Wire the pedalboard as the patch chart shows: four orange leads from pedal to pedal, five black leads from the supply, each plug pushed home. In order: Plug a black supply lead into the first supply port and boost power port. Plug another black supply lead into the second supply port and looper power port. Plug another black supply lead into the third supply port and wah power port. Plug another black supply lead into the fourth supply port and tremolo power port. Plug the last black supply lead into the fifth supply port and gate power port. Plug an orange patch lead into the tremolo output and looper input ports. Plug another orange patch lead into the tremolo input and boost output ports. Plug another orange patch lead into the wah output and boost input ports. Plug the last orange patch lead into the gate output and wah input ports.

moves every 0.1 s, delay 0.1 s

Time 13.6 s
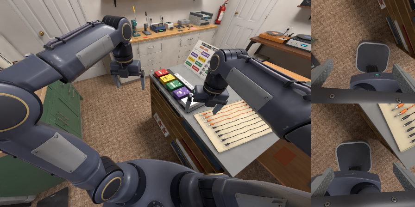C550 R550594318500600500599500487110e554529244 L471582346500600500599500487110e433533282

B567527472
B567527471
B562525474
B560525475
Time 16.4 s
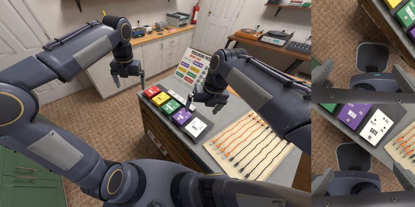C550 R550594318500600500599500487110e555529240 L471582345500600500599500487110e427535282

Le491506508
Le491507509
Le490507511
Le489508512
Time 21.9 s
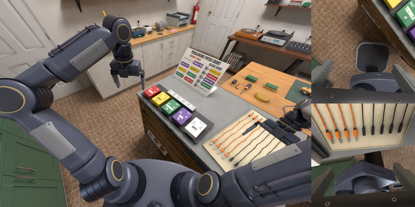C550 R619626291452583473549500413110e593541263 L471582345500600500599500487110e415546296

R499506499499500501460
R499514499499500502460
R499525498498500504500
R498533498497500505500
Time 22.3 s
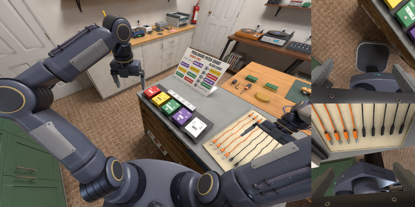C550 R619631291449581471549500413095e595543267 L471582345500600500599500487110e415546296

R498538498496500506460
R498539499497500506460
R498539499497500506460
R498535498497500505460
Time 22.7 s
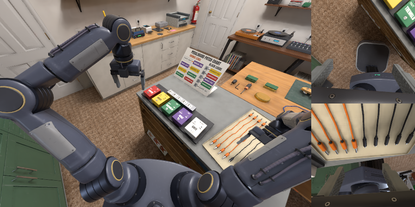C550 R618648290442574467549500413068e603553277 L471582345500600500599500487110e415546296

R498528498497500504460
R499519499499500503464
R499510499
R499503499500500500500
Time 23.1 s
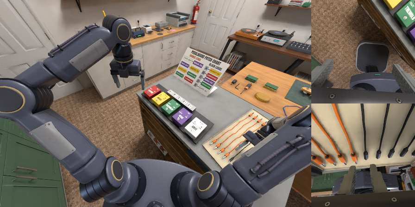C550 R618657290438571465549500413018e607559282 L471582345500600500599500487110e415546295

R499499499
hold
hold
hold
R496501496
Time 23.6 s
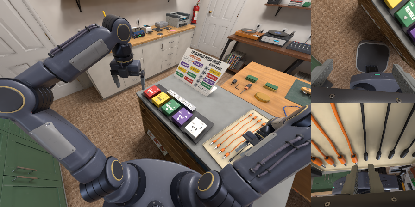C550 R618657290439571465549500413018e607559282 L471582345500600500599500487110e415546296

R492504493
R488507489
R484510486
R486513487
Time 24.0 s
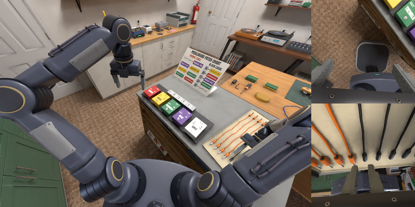C550 R613660286439571465549500413018e607558281 L471582345500600500599500487110e415546296

R490515490
R495514495
R498511498
R499506499
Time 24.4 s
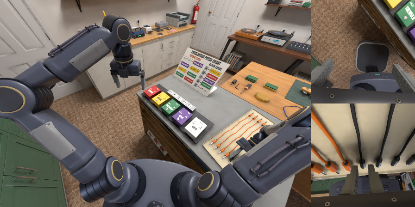C550 R611666284438571465549500413018e608560282 L471582345500600500599500487110e415546296

hold
hold
R499499499500500500482
hold
hold
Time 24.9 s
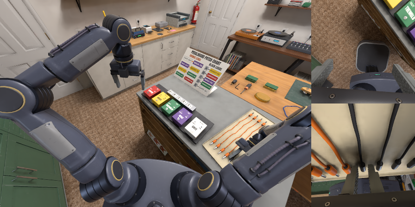C550 R611667284438571465549500413017e608561282 L471582345500600500599500487110e415546296

hold
hold
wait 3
R500490500
R502480501501500498500
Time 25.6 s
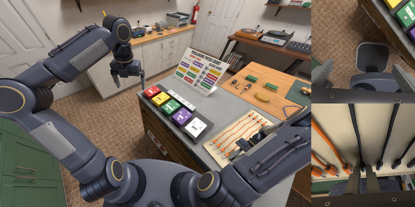C550 R611666284438571465549500413010e608560282 L471582345500600500599500487110e415546296

R510467505505499493500
R518459509508499489500
R525454514510499485500
R529456515511498484500
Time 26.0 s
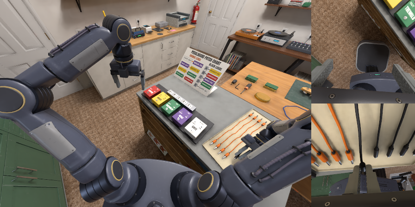C550 R616652287448580470550501414010e600548272 L471582345500600500599500487110e415546296

R531456517513497482500
R533456518513498481500
R534456518513498481500
R535457519513498482500
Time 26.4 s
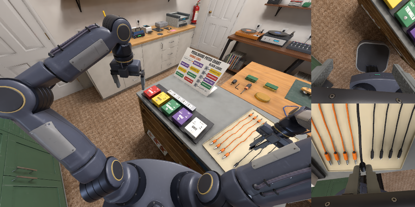C550 R630634294471595485553503415010e591539261 L471582345500600500599500487110e415546296

R537459521514498482500
R538462521513498481500
R539464521513498481500
R541465523513498481500 L501500498500500500465
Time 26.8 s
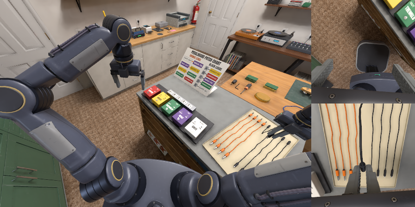C550 R646617303498600503557503418010e587536254 L471582345500600500599500487110e415546296

R544467524514498481500 L507500497502502499500
R546468525514498481500 L517500495503504498500e506494496
R547470525514498481500 L530501492506506497500
R548472526513498481500 L540501490508507496500
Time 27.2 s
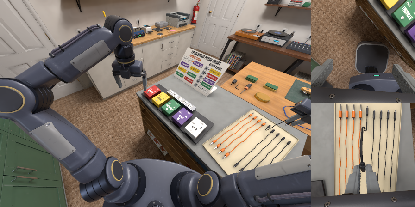C550 R664604313524595522560503420010e588537255 L476582344502600502599499483107e417545295

R547473526513498481500 L547501488509509495500
R543474524512498482500 L548501488508510495500
R540474523511498484500 L550502487509510494500e514501514
R536476520510498486500 L550501488509510494500e516502515
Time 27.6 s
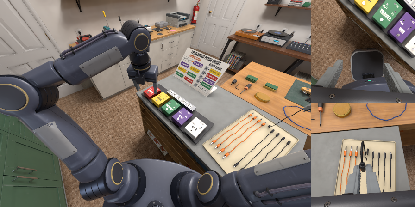C550 R683593324546580538563501422010e592539259 L496583340509599514595496470075e423544298

R530477516507499490500 L550501487509510494500e519502515
R523477512504500495500 L550501487509510494500e522501514
R517478510502500498500 L549501487509509494500e523501514
R513480508 L549501487509509494500e526501514
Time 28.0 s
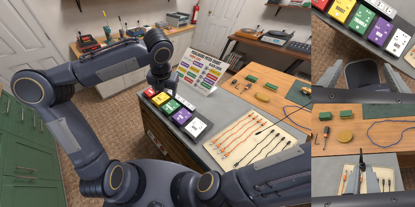C550 R695583331554571545564500423010e597544265 L517584335519595524590493456075e432544304

R510485505 L549500487509510494500e528502513
R506489503 L549500488509510494500e530502512
R498491500500500500500 L548500488509510494500e531503510
R490490499499500501500 L549500487510510494500e533503509
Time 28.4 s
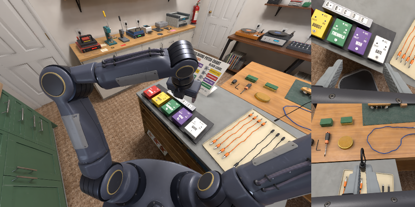C550 R699578333554571545564500423010e600547268 L538584329531589533582493443075e444545309

R483490497498500502500 L549500486510509494500e534504507
R479490497497500503500 L549500487509509494500e535504506
R473491497497500504500 L550500487509510494500e536505504
R467490496496500505500 L549501487509510494500e536506503
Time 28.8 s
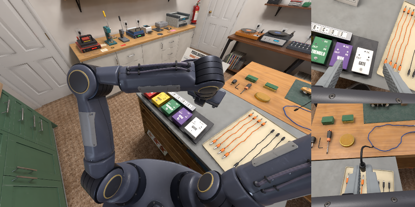C550 R692574333552574543564500423010e595543266 L559585324542582539573495432075e459547311

R462493495495500506500 L546506487509509495500e535508502
R457495494495500506500 L545512489508508495500
R452497494494500507500 L539523492507507496500
R447496494493500508500 L532533495505505497500
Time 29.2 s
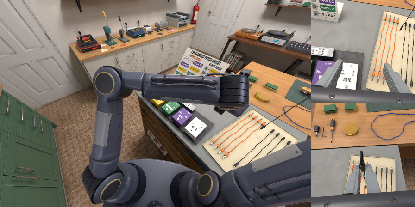C550 R677572331546581538564500423010e588538260 L579589319553574542564499423075e473550312

R440496494492500509500 L523542498503503498500
R437496493492500510500 L515545500e517516510
R433496492492500510500 L510549501501501499500e516518511
R435496492492500510500 L509549502e516518510
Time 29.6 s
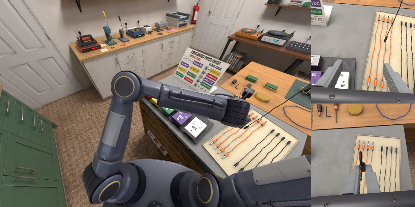C550 R652571329535589529564500423010e582534251 L589607318556571543560501420075e482557315

R439496493492500510500 L509548502e517518507
R442496494492500509500 L509549501e519520507
R448498495493499508500 L509548501e520522506
R453498495494499507500 L509547501e520523506
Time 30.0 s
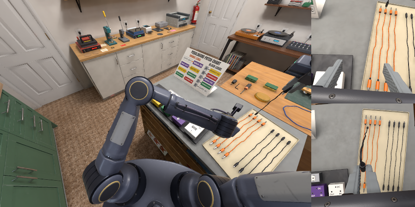C550 R628570326523595519564499423010e581534247 L594627319556571543560501420075e490565318

R459499495495500507500 L509547501
R464499496495500506500 L508544501
R470499497496500505500 L506534500
R475499497497500504500 L504522500
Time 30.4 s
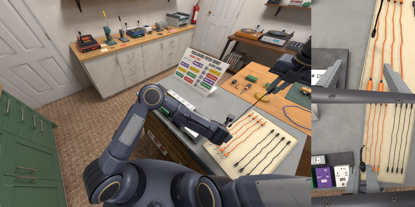C550 R612570325515598512564500423010e581533246 L598647320556571543560501420075e498574319

R481499497498500503500 L501511500
R486499498499500502500
R492499499499500501500
L499499499
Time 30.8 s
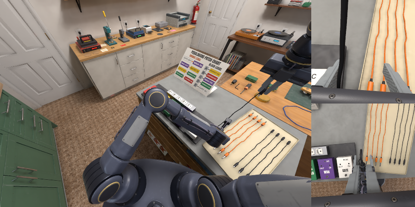C550 R605570324511599509564500423010e581533246 L599651320556571543560501420075e499576319

hold
hold
hold
hold
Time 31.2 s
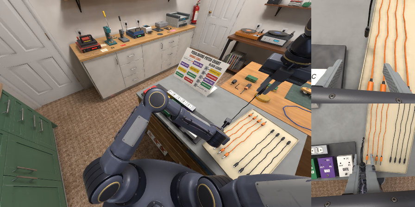C550 R605570325511599508564500423010e581533246 L599651320556571543560501420075e499576319

R498498499 L498499499
L498498498
L498498499
R498499498
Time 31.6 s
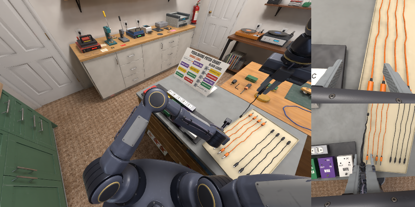C550 R605569325511599509564500423010e581533246 L598651320556571543560501420075e499575319

hold
hold
hold
hold
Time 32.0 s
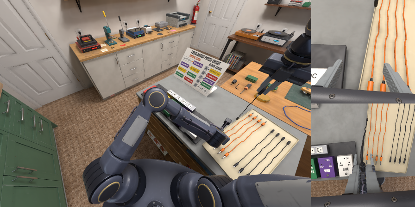C550 R605569324511599509564500423010e581533246 L598651320556571543560501420075e499575319

hold
hold
hold
hold
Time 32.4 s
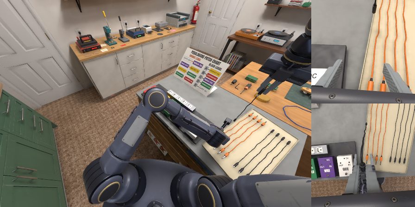C550 R605569324511599509564500423010e581533246 L598651320556571543560501420075e499575319

hold
hold
hold
hold
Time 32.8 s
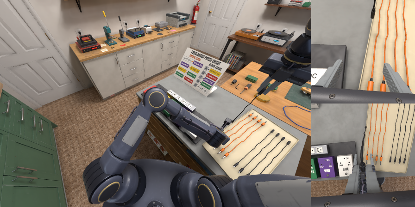C550 R605569324511599509564500423010e581533246 L598651320556571543560501420075e499575319

hold
hold
hold
hold
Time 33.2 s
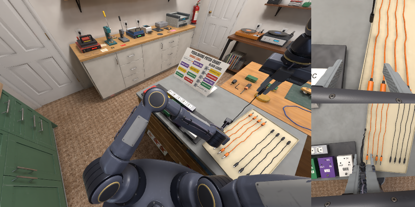C550 R605569324511599509564500423010e581533246 L598651320556571543560501420075e499575319

hold
hold
hold
hold
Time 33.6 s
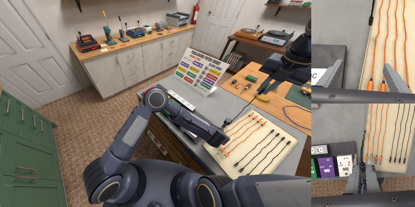C550 R605569324511599509564500423010e581533246 L598651320556571543560501420075e499575319

hold
hold
hold
hold
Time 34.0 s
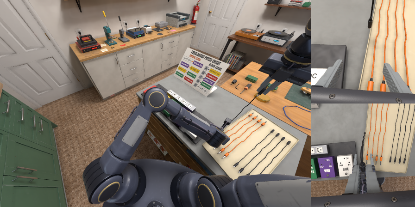C550 R605569324511599509564500423010e581533246 L598651320556571543560501420075e499575319

hold
hold
hold
hold
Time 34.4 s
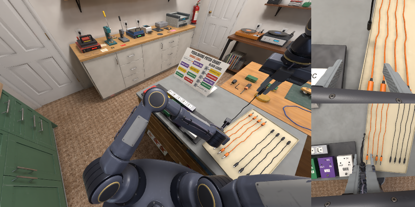C550 R605569324511599509564500423010e581533246 L598651320556571543560501420075e499575319

hold
hold
hold
hold
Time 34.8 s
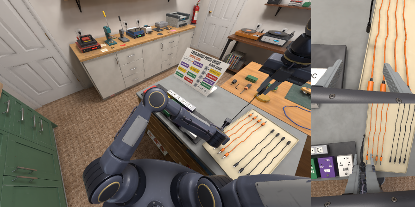C550 R605569324511599509564500423010e581533246 L598651320556571543560501420075e499575319

hold
hold
hold
hold
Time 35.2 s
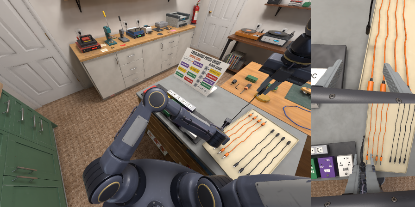C550 R605569324511599509564500423010e581533246 L598651320556571543560501420075e499575319

hold
hold
hold
hold
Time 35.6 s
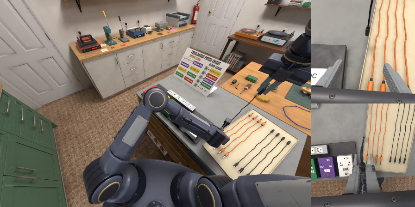C550 R605569324511599509564500423010e581533246 L598651320556571543560501420075e499575319

hold
hold
hold
hold
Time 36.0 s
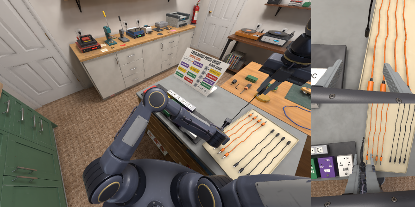C550 R605569324511599509564500423010e581533246 L598651320556571543560501420075e499575319

hold
hold
hold
hold
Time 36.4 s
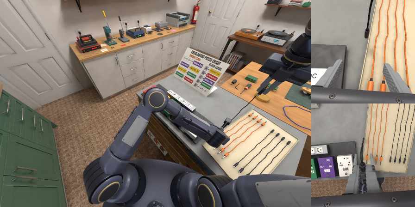C550 R605569324511599509564500423010e581533246 L598651320556571543560501420075e499575319

hold
hold
hold
hold
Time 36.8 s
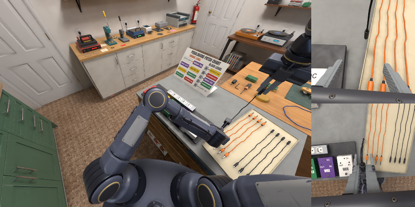C550 R605569324511599509564500423010e581533246 L598651320556571543560501420075e499575319

hold
hold
hold
hold
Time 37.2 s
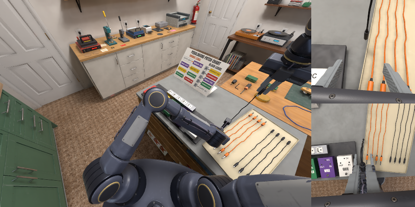C550 R605569324511599509564500423010e581533246 L598651320556571543560501420075e499575319

L504501502500500499465
L510503506
L518507512501500498500
L524508516502500497500
